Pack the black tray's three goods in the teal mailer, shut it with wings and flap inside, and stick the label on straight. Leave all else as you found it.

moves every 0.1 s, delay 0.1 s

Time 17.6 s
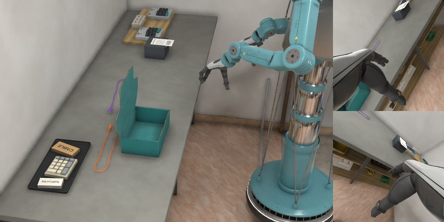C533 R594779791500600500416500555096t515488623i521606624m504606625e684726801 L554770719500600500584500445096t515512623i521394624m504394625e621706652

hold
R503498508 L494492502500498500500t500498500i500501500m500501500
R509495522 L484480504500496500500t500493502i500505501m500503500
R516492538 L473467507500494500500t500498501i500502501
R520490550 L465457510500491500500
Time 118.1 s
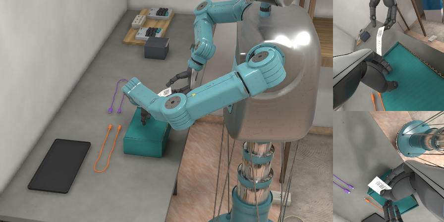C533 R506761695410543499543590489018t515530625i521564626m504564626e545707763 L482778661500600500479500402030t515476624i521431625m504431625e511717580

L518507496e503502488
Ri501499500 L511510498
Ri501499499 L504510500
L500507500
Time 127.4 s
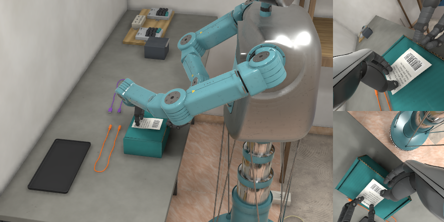C533 R503774658412542521541591491018t515530625i522564626m504564626e527725716 L474780662500600500482500402030t516476625i521431625m504431625e511716586

Lm500497501
Lt498499500
hold
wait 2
R501492510 L502500499i501500500
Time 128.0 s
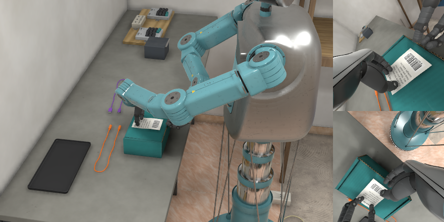C533 R503774658412542521541591491018t515530625i522564626m504564626e527725716 L474780662500600500483500402030t515476624i521431625m504431625e511716586

R502483521 L504494499
R503481531 L511492498m499498501
R504482537 L518494497t501501500m500501500
R505483540 L519500496i499500500m500502499
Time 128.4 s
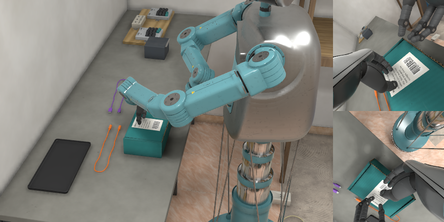C533 R504768668412542520541591491018t515530625i522564626m504564626e527722724 L477778662500600500482500402030t514475624i522431625m504428626e511716583

R504484541500501500500 L516506497
R504485541 L510510498
R504485540 L504510499m500501500
R503487535 L500507500
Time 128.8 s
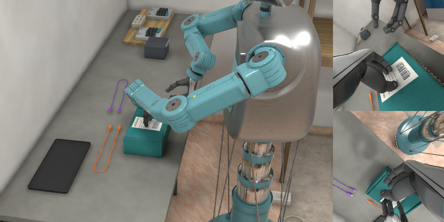C533 R506761685412543521541591490018t515530625i522564626m504564626e531716742 L483780661500600500482500402030t515476624i521431625m504430625e512718578

R503490528
R501494516
L500504499
L500499499t500498501i501499501e498496497
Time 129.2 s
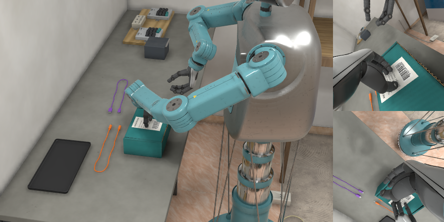C533 R507757695412542521541591490018t515530625i522564626m504564626e537710754 L483780661500600500482500402030t515477624i521432625m504431625e512718579

L503494498m500500501
L511492498
R500500500 L519494497t500500499
L521500496t500501500
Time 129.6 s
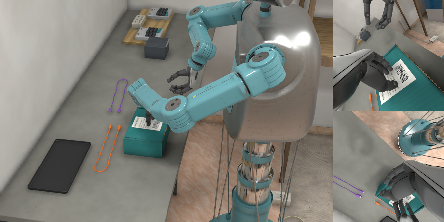C533 R507757695412542521541591490018t515530625i522564626m504564626e537710754 L487778660500600500482500402029t515475625i522431626m504431626e512716575

L517506496
L510510498i499500499
L504510500
L500507500
